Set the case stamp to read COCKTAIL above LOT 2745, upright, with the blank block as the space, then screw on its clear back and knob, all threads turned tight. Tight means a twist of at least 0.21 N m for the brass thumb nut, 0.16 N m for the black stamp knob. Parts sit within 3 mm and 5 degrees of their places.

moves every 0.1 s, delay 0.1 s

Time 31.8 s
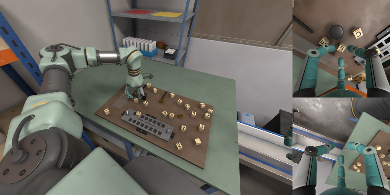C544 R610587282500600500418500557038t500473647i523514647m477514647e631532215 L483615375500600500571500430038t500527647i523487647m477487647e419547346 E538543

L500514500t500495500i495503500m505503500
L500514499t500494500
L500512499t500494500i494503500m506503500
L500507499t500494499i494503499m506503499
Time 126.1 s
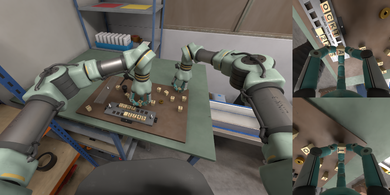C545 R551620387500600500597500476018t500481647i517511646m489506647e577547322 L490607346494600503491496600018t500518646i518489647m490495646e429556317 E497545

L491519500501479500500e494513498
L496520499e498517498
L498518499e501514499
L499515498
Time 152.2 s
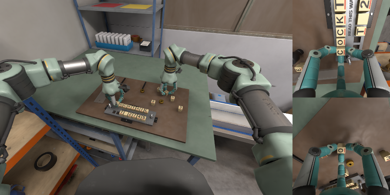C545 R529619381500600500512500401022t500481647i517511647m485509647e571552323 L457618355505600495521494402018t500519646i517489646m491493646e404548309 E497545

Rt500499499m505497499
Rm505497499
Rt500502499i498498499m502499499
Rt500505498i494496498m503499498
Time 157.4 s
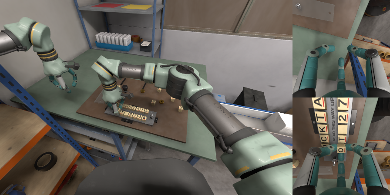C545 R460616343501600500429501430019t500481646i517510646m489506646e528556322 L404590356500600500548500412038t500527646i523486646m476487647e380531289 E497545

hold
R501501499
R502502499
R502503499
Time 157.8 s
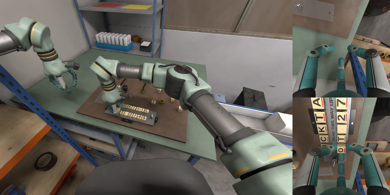C545 R460616343503600500428502431019t500481646i517510646m489506646e527556322 L404590356500600500548500412038t500527646i523486646m476487647e380531289 E497545

R502504498
R501505498
hold
hold
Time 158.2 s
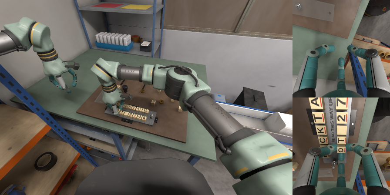C545 R460618343502600500428502431019t500481646i517510646m489506646e526557321 L404590356500600500548500412038t500527646i523486646m476487647e380531289 E497545

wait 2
R502501499
R502503499t500503499i497497499m500499500
Rt500501500i499499500
R501499499t500499500i501500500m499500500
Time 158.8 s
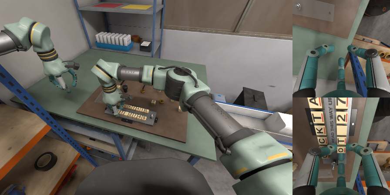C545 R460620343502600500428502431019t500481647i518511647m489506646e527558321 L404590356500600500548500412038t500527646i523486646m476487647e380531289 E497545

Rt500498500i502501500m498501500
R501495499t500497500i503501500m497502500
R501488499t500496500i504502500m496503500
R503478499t500496500m492505500
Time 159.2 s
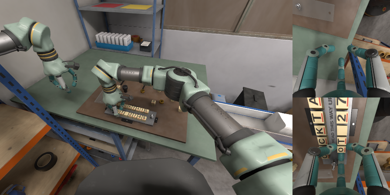C545 R460618343503600500428502431026t500477647i520512647m486508646e526557321 L404590356500600500548500412038t500527646i523486646m476487647e380531289 E497545

R513464499i501501500
R526452501t500498500i501501500m493504501
R545444503t500498500i502501500m495503501
R561443504e555468508
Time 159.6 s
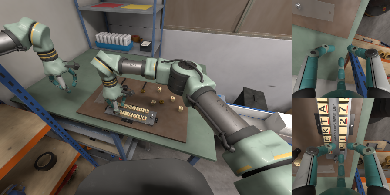C545 R465607344502600500428502431035t500474647i522513647m479512646e534548323 L404590356500600500548500412038t500527646i523486646m476487647e380531289 E497545

R575451506e568473505
R582463506499500501500
R585478507
R585489507
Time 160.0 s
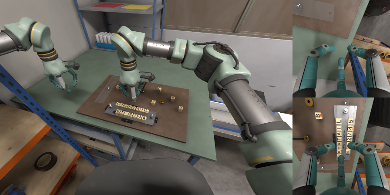C545 R494590346501600500428501431038t500473647i524514647m477513647e560539324 L404589356500600500548500412038t500527646i523486646m476487647e380531289 E497545

R586496507500500500500
R585499507500500500500
R582499506
R575499505
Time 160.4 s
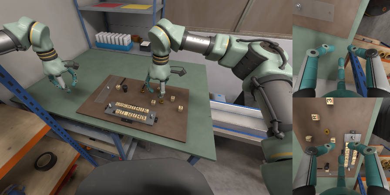C545 R522589349500600500428501431038t500473647i524514647m477513647e585539318 L404589356500600500548500412038t500527646i523486646m476487647e380531288 E497545

R561499504500500500500
R546499503
R527499501500500500500
hold
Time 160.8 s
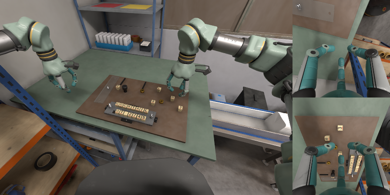C545 R539589351500600500428500431038t500473647i524514647m477513647e598538312 L403589356500600500548500412038t500527646i523486646m476487647e379531289 E497545

hold
hold
hold
hold
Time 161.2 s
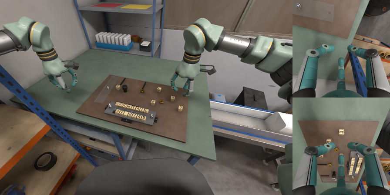C545 R541589351500600500428500431038t500473647i524514647m477513647e599538312 L404589356500600500548500412038t500527646i523486646m476487647e380531289 E497545

hold
R500499499
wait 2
R500499499 B501500496
B502501483
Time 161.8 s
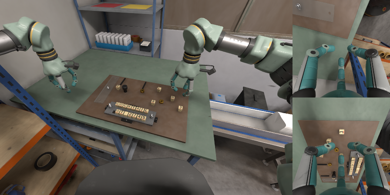C545 R541589351500600500428500431038t500473647i524514647m477513647e599538312 L403589356500600500548500412038t500527646i523486646m476487647e379531288 E497545

B505501466
B507502450
B509502440
B509502434
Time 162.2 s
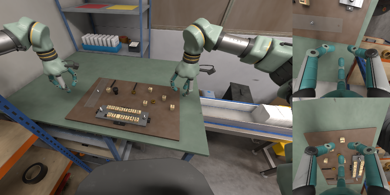C545 R541589351500600500428500431038t500473647i524514647m477513647e597538314 L404589356500600500548500412038t500527646i523486646m476487647e378531285 E497545

B509502435
B508502442
B507502454
B504501470
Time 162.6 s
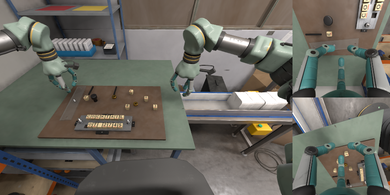C545 R540589351500600500428500431038t500473647i524514647m477513647e598538312 L403589356499600500548500412038t500527646i523486646m476487647e378531287 E497545

hold
hold
hold
L500499499
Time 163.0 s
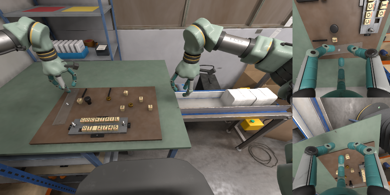C545 R541589351500600500428500431038t500473647i524514647m477513647e599538312 L403589356500600500548501412038t500527646i523486646m476487647e379531289 E497545

hold
hold
hold
hold
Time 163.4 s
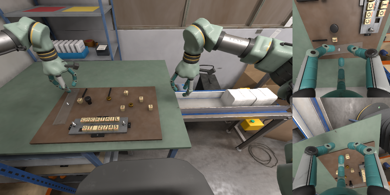C545 R541589351500600500428500431038t500473647i524514647m477513647e599538312 L403589356500600500548500412038t500527646i523486646m476487647e380531289 E497545

hold
hold
hold
L502499500
L512499503500501500500
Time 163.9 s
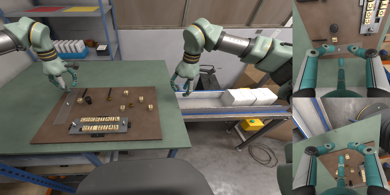C545 R541589351500600500428500431038t500473647i524514647m477513647e599538312 L404589356500600500548500412038t500527646i523486646m476487647e380531289 E497545

L524499508500502500500
L542498515500504500500
L558498521500505500500
L571498526500505500500
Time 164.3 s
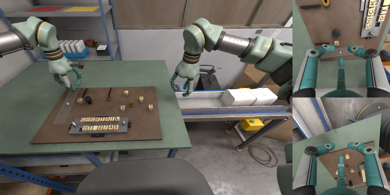C545 R541589351500600500428500431038t500473647i524514647m477513647e599538312 L415589361500600500545500410038t500527646i523486646m476487647e387531296 E497545

L578500528500506500500
L581508530500506500500
L581519530500507500500
L577535528501506500500
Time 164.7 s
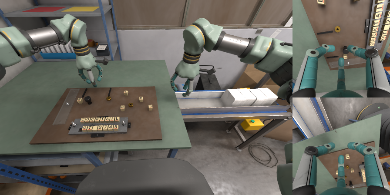C545 R540589351500600500428500431038t500473647i524514647m477513647e599538312 L442592371500600499538499408038t500527646i523486646m476487647e408532309 E497545

L570546526501506499500
L557546520501505499500
L542538515
L524525508501502500500
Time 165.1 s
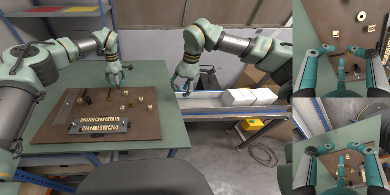C545 R540589351500600500428500431038t500473647i524514647m477513647e598538311 L462606379500600499533499405038t500527646i523486646m476487647e430542317 E497545

L510516502
L501508499
hold
hold
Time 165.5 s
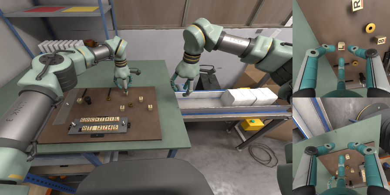C545 R540589351500600500428500431038t500473647i524514647m477513647e598538311 L466612381500600500531500405038t500527646i523486646m476487647e433546318 E497545

hold
hold
hold
L499499497
L497499496
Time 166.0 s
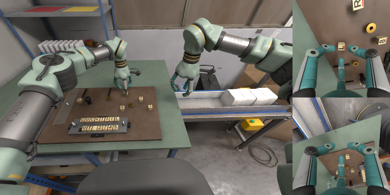C545 R540589351500600500428500431038t500473647i524514647m477513647e598538311 L466612381500600500531500405038t500527646i523486646m476487647e433546318 E497545

hold
hold
L498498498
hold
hold
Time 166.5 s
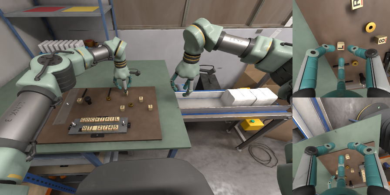C545 R540589351500600500428500431038t500473647i524514647m477513647e598538311 L466612381500600500531500405038t500527646i523486646m476487647e432546318 E497545

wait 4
L499502498
L500506498
L500512498
L500516498t500497500i497502500m504502499
L499517498t500496500m505503499
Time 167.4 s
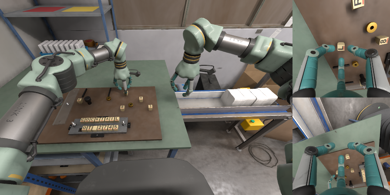C545 R540589351500600500428500431038t500473647i524514647m477513647e598538311 L466615381500600500531500405037t500526646i523487646m477487647e433548318 E497545

L499515498t500496500i496502500m505502500
L499508498t500496500i496502500m504502500
Lt500496500i496502500m504502500
Lt500496500i496502500m504502500
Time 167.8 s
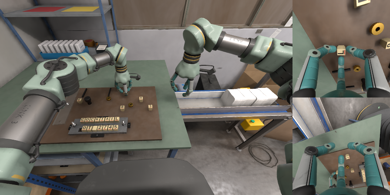C545 R540589351500600500428500431038t500473647i524514647m477513647e598538311 L466619381500600500531500405027t500522646i519489646m482489646e433550318 E497545

Lt500496500i496502500m504502500
Lt500501500i501500500m504502500
Lm504502500
Lm504503500
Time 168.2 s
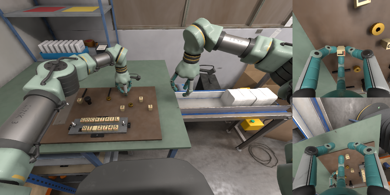C545 R540589351500600500428500431038t500473647i524514647m477513647e598538312 L466619381500600500531500405022t500521647i518489647m487492646e433550318 E497545

Lm504503500
Lm504503500
Lm505503500
Lm505503500
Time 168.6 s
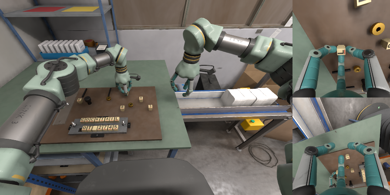C545 R540589351500600500428500431038t500473647i524514647m477513647e598538311 L466620381500600500531500405020t500521647i519489647m491495647e433550318 E497545

Lm505503500
Lt500497499i496502499m503502498
Li495503498m503501497
Lt500496499i495503498m503501497
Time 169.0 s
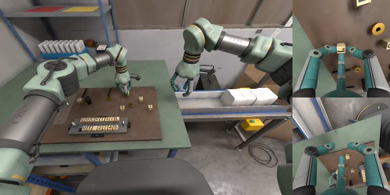C545 R540589351500600500428500431038t500473647i524514647m477513647e598538311 L466620381500600500531500405015t500520646i517489646m495497646e433550318 E497545

hold
Lm502501499
hold
L499492498
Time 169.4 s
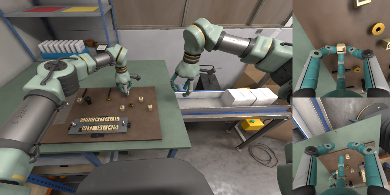C545 R540589351500600500428500431038t500473647i524514647m477513647e598538311 L466620381500600500531500405014t500520646i517489646m495497645e433550318 E497545

L498484496
L492472489
L484464479500498499500
L473465465500497499500e446480486
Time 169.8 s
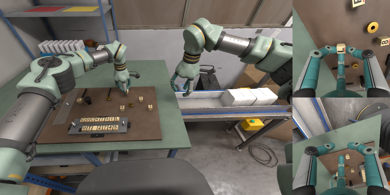C545 R540589351500600500428500431038t500473647i524514647m477513647e598538311 L464612378500600500532500405014t500520646i517489646m495497645e427545317 E497545

L464472453500495498500e433483479
L456483442500495498500e425492472
L452491436500494498500e425494465
L450496432499494498500e427500459
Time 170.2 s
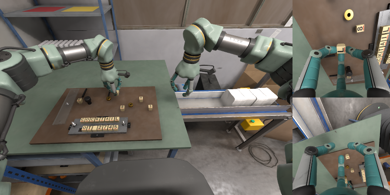C545 R541589351500600500428500431038t500473647i524514647m477513647e599538312 L448605358502600501538500408014t500520646i517489646m495497645e402540308 E497545

L449499431499493498500
L448500431499493498500t500497499m501501500
L449500432499493498500
L451499435499494499500
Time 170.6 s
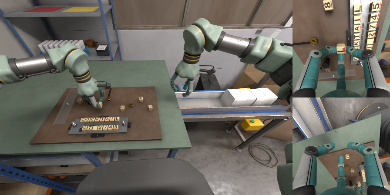C545 R541589351500600500428500431038t500473647i524514647m477513647e599538312 L431605335504600501546499411014t500520646i517489646m495497646e378541290 E497545

L455500439498494499500
L463506450498495499500
L472514462
L484519477499498499500
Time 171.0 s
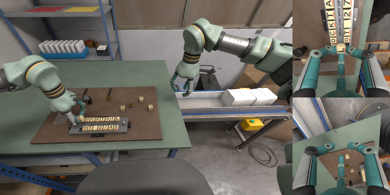C545 R541589351500600500428500431038t500473647i524514647m477513647e599539312 L419607320506600501550498413014t500520646i517489646m495497646e365544272 E497545

L493521489
L499519496
L501515498
L501509499
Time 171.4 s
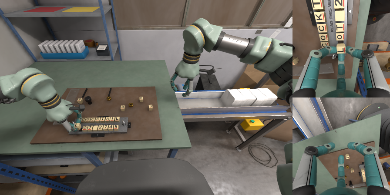C545 R541590351500600500428500431038t500473647i524514647m477513647e599539312 L417614317506600500551497414014t500520646i517489646m495497646e363547269 E497545

hold
hold
hold
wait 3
L502498500
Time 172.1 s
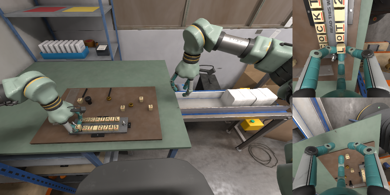C545 R541589351500600500428500431038t500473647i524514647m477513647e599538312 L417616317506600500551497414014t500520646i517489646m495497646e363548269 E497545

hold
L502498500
hold
hold
hold
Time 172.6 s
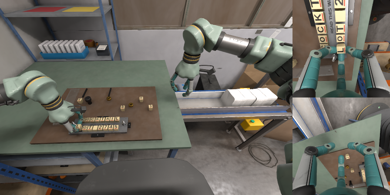C545 R541589351500600500428500431038t500473647i524514647m477513647e599538312 L418615318506600500551497414014t500520646i517489646m495497646e363548270 E497545

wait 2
L501499499499501501500
L501499500499502501500
L501500500
L501502499
L501503499
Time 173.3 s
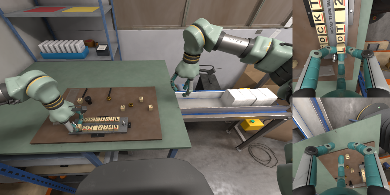C545 R541590351500600500428500431038t500473647i524514647m477513647e599538312 L418616318505600499549497413014t500520646i517489646m495497646e363548270 E497545

L501504499
L501504499
L501505499
hold
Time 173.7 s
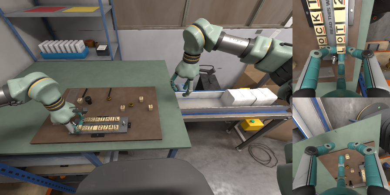C545 R541589351500600500428500431038t500473647i524514647m477513647e599538312 L418618318505600499549497413014t500520646i517489646m495497646e364549271 E497545

hold
hold
L500499499
hold
hold
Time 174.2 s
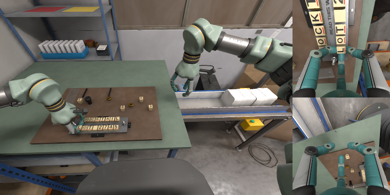C545 R541589351500600500428500431038t500473647i524514647m477513647e599538312 L418618318505600499549497413014t500520646i517489646m495497646e364549271 E497545

hold
L501501498
L501503498i498503499
Lt500499500i499501500m501500500
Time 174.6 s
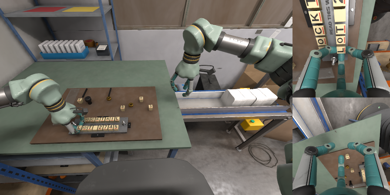C545 R541589351500600500428500431038t500473647i524514647m477513647e599538312 L418619318505600499549496413014t500520646i517489646m495497646e364549271 E497545

L500500499t500501500i501500500m499500500
L500497499t500502500i502499500m498499500
L500495499t500504500i503498500m496498500
L501488499t500504500i504498500m496497500
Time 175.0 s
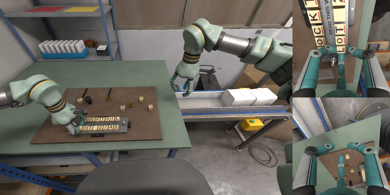C545 R541589351500600500428500431038t500473647i524514647m477513647e599538312 L418619318505600499549497413020t500523647i519488646m493496646e364549271 E497545

L500479500t500505500i505498500m487492500
L494473508500499501500t500502500i502499500m486492501
L486472518500498501500t500495500i496503500m495497501
L474480534500496502500t500495500i496503500
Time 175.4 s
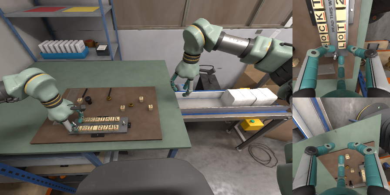C545 R541589351500600500428500431038t500473647i524514647m477513647e599539312 L416612320505600499550497414032t500525647i521487647m482489647e364546271 E497545

L464489547500495502500t500495500i496503500
L455496557500494502500t500498499i498501499m503502499
L451498562500494502500t500496498i496503498m505503497
L451499562501494503500t500499500i499501500m501501499
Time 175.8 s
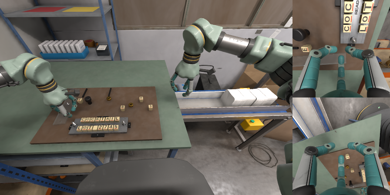C545 R541590351500600500428500431038t500473647i524514647m477513647e599538312 L399609341503600498557497418019t500519645i516491645m487492645e367544276 E497545

L455499558501494503500t500498500i497502499m503502499
L463499547502495503500
L472500535t500498499
L484504520502498502500t500501501i501499502m496498502
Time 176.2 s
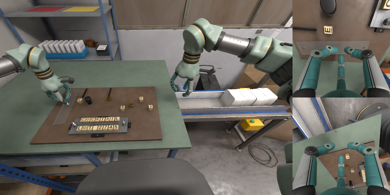C545 R541590351500600500428500431038t500473647i524514647m477513647e599538312 L388609356501600499561499421016t500517646i515492645m488493645e375543286 E497545

L493508508t500501501i501499502
Lm496498501
hold
L501499499500500500500
